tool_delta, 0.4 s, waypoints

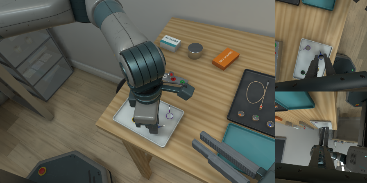R 72 422 158, -63 20 75, -77 0 -64, 14. L -33 533 257, 0 100 0, -16 0 -99, 21. Camera 572, -12 81 58, 99 15 0

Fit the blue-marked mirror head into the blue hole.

R497500519500486501500 L490480417491515530498
